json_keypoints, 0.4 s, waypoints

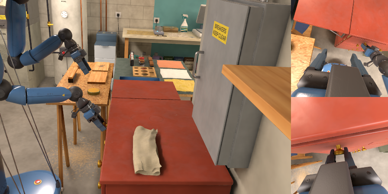R 535 -75 838, 61 1 -79, 1 -100 -1, 30. L 422 180 1050, 53 -12 -84, 0 -99 14, 78. Base. Camera 642 -1262 1530, 8 91 -40, 100 -6 6
{"right": {"points": [461.8, -76.4, 933.3, 534.5, -50.6, 838.1, 534.8, -100.2, 837.9]}, "left": {"points": [358.5, 194.9, 1150.8, 421.6, 131.6, 1056.8, 421.9, 228.9, 1042.9]}, "base": [0.0, 0.0, 0.000]}

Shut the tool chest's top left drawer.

{"right": {"points": [459.3, -76.9, 933.2, 531.8, -65.8, 837.7, 531.9, -86.2, 837.6]}, "left": {"points": [357.1, 195.1, 1151.3, 420.3, 131.8, 1057.4, 420.7, 229.0, 1043.5]}, "base": [0.4, 0.0, 0.000]}
